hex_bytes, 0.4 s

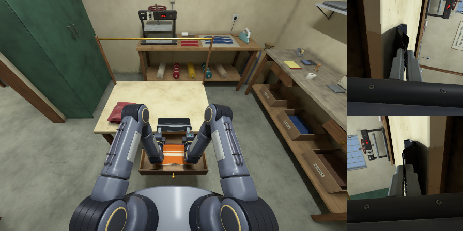R 101 763 506, 0 23 97, 0 97 -23, 3. L -97 763 505, 0 23 97, 0 -97 23, 3. Base. Head 0 50. Camera 1605, 0 77 64, 100 0 0

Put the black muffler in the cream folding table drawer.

7E261778271A801801FFF8219ED7808ED8187F9FFE800800800800800
